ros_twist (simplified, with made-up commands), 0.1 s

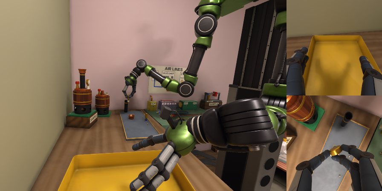R 481 -452 169, 9 -20 -98, -88 -47 2, 13, tips 0 -18 144, 12 25 147, -12 -1 142. L 565 267 149, 81 -12 -58, -16 -99 -3, 126, tips 0 75 145, 12 -74 147, -12 -74 147. Base. Camera 640 551 361, -25 -95 -18, -97 25 6

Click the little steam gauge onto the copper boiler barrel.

right_twist: {linear: {x: 0.170, y: -0.091, z: 0.119}, angular: {x: 0.00, y: 0.02, z: 0.59}}
right_gripper: {position: 0.000}
right_thumb: {thumb_x: 0.000, thumb_y: 0.000, thumb_z: 0.000}
right_index: {index_x: 0.000, index_y: 0.000, index_z: 0.000}
right_middle: {middle_x: 0.000, middle_y: 0.000, middle_z: 0.000}
left_twist: {linear: {x: 0.000, y: 0.000, z: 0.000}, angular: {x: 0.00, y: 0.00, z: 0.00}}
left_gripper: {position: 0.126}
left_thumb: {thumb_x: 0.000, thumb_y: 0.000, thumb_z: 0.000}
left_index: {index_x: 0.000, index_y: 0.000, index_z: 0.000}
left_middle: {middle_x: 0.000, middle_y: 0.000, middle_z: 0.000}
cmd_vel: {linear: {x: 0.000, y: 0.000}, angular: {z: 0.00}}
